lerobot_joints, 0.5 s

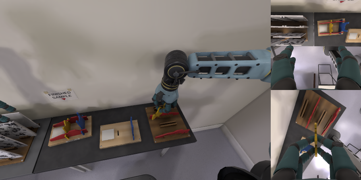R joints 113 55 -111 126 -81 81 40, 382 -179 215, 0 0 -100, -88 -47 0, 0, tips 19 -7 130, 19 8 131, -19 8 130, -19 -7 131. L joints 149 88 -129 110 -81 108 -67, 381 423 316, 0 0 -100, 0 -100 0, 112, tips 19 66 131, 19 -66 131, -19 -66 131, -19 66 131. Torso joints 721. Base. Head -10 48. Camera 130 -13 632, 66 -12 -74, -17 -99 0
{"right_j1.pos": 112.7, "right_j2.pos": 55.2, "right_j3.pos": -111.4, "right_j4.pos": 125.9, "right_j5.pos": -81.4, "right_j6.pos": 80.7, "right_j7.pos": 39.5, "right_grip.pos": 0, "right_thumb_x.pos": 18.6, "right_thumb_y.pos": -7.4, "right_thumb_z.pos": 130.1, "right_index_x.pos": 18.6, "right_index_y.pos": 7.6, "right_index_z.pos": 131.2, "right_middle_x.pos": -18.6, "right_middle_y.pos": 7.9, "right_middle_z.pos": 130.3, "right_ring_x.pos": -18.6, "right_ring_y.pos": -7.3, "right_ring_z.pos": 130.8, "left_j1.pos": 148.7, "left_j2.pos": 87.7, "left_j3.pos": -129.0, "left_j4.pos": 110.0, "left_j5.pos": -81.1, "left_j6.pos": 107.7, "left_j7.pos": -67.1, "left_grip.pos": 100, "left_thumb_x.pos": 18.6, "left_thumb_y.pos": 66.1, "left_thumb_z.pos": 131.0, "left_index_x.pos": 18.6, "left_index_y.pos": -66.0, "left_index_z.pos": 131.1, "left_middle_x.pos": -18.6, "left_middle_y.pos": -66.0, "left_middle_z.pos": 131.1, "left_ring_x.pos": -18.6, "left_ring_y.pos": 66.1, "left_ring_z.pos": 131.0, "t1.pos": 721.3, "forward.pos": 0.0, "left.pos": 0.0, "turn_left.pos": 0.0, "pan.pos": -9.9, "tilt.pos": 47.9}

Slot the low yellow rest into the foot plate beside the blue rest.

{"right_j1.pos": 109.6, "right_j2.pos": 33.5, "right_j3.pos": -104.3, "right_j4.pos": 116.9, "right_j5.pos": -76.8, "right_j6.pos": 80.1, "right_j7.pos": 28.5, "right_grip.pos": 0, "right_thumb_x.pos": 18.6, "right_thumb_y.pos": 18.4, "right_thumb_z.pos": 113.4, "right_index_x.pos": 18.6, "right_index_y.pos": -31.8, "right_index_z.pos": 98.7, "right_middle_x.pos": -18.6, "right_middle_y.pos": -28.0, "right_middle_z.pos": 102.3, "right_ring_x.pos": -18.6, "right_ring_y.pos": 31.3, "right_ring_z.pos": 99.5, "left_j1.pos": 148.7, "left_j2.pos": 87.8, "left_j3.pos": -129.0, "left_j4.pos": 110.0, "left_j5.pos": -81.1, "left_j6.pos": 107.7, "left_j7.pos": -67.1, "left_grip.pos": 100, "left_thumb_x.pos": 18.6, "left_thumb_y.pos": 66.1, "left_thumb_z.pos": 131.0, "left_index_x.pos": 18.6, "left_index_y.pos": -66.0, "left_index_z.pos": 131.1, "left_middle_x.pos": -18.6, "left_middle_y.pos": -66.0, "left_middle_z.pos": 131.1, "left_ring_x.pos": -18.6, "left_ring_y.pos": 66.1, "left_ring_z.pos": 131.0, "t1.pos": 721.4, "forward.pos": 0.0, "left.pos": -0.2, "turn_left.pos": 0.0, "pan.pos": -9.9, "tilt.pos": 47.9}
